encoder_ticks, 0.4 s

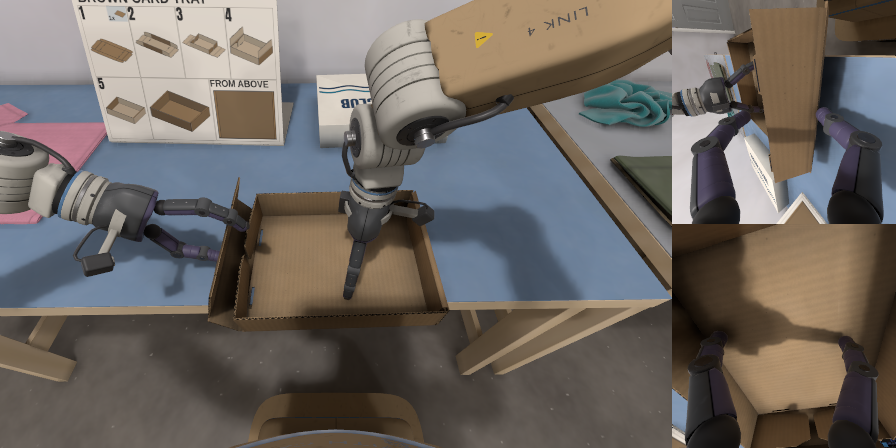R joints 122 -5 -122 95 -49 24 25, 376 -34 815, 1 7 -100, -97 23 0, 126, tips 0 -76 146, 0 74 146. L joints 104 67 -106 123 -33 25 68, 348 162 889, 4 -81 -59, -1 59 -81, 78, tips 0 47 147, 0 -48 147. Torso joints 374. Base. Head 0 52. Camera 109 2 1236, 61 0 -79, 0 -100 0
3437,1995,661,3132,1488,2315,2333,126,0,-76,146,0,74,146,3229,2814,844,3447,1667,2334,2824,78,0,47,147,0,-48,147,374,0,0,2048,2049,2639

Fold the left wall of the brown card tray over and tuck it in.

3426,1994,655,3127,1493,2317,2324,117,0,-67,149,0,69,148,3213,2879,842,3393,1668,2434,2748,80,0,48,146,0,-48,147,374,0,0,2048,2049,2639
